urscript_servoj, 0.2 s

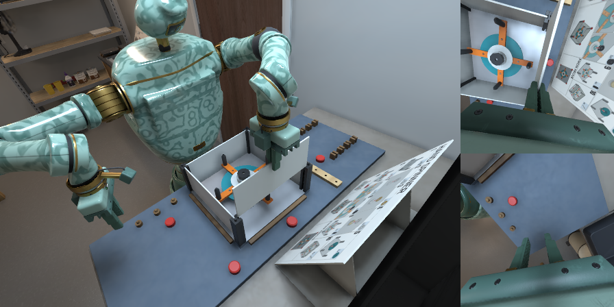R joints 129 76 -108 117 -119 116 -68, 422 -373 999, 0 1 -100, 94 -35 0, 30. L joints 121 -4 -108 48 -97 109 -78, 593 -6 1040, 0 0 -100, 100 -1 0, 3. Torso joints 259. Base. Camera 893 -313 1452, -65 40 -65, 62 78 -13
servoj([2.2555, 1.3213, -1.8918, 2.0365, -2.0705, 2.0316, -1.1914]) # right
rq_move(185) # right
servoj([2.1178, -0.0683, -1.8874, 0.8334, -1.6978, 1.9086, -1.3545]) # left
rq_move(248) # left
set_torso([0.259])
set_base([0.000, 0.000, 0.0000])

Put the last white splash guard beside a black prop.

servoj([2.1115, -0.0626, -1.8861, 0.8447, -1.6996, 1.8988, -1.3439]) # left
rq_move(255) # left
